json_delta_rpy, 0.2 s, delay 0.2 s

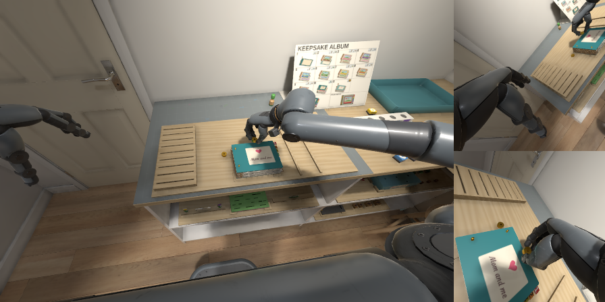R 535 -176 102, -1 -1 -100, 82 57 -2, 14, tips 17 32 124, 25 65 124, 6 62 125, -13 42 58. L 373 294 307, 0 1 -100, -94 34 0, 96, tips 17 13 122, 29 -106 123, 6 -107 125, -18 -107 121. Base. Head -8 52. Camera 125 -10 573, 61 -9 -79, -14 -99 0

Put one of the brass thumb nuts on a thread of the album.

{"right": {"position": {"x": 4.7, "y": 15.8, "z": -3.5}, "rotation": {"roll": 0.5, "pitch": 0.0, "yaw": 13.8}, "grip": 0.00}}
